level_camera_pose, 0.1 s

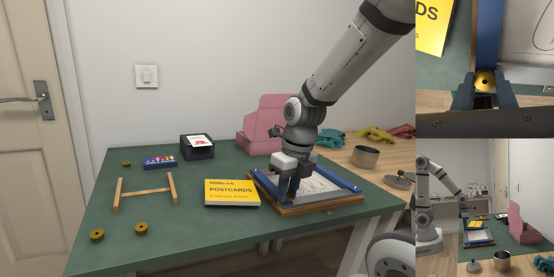R 218 323 459, 0 100 1, 90 -1 44, 25. Camera 376, 1 35 94, 100 -4 0
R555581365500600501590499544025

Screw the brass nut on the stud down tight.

R555581365500600501588499548016
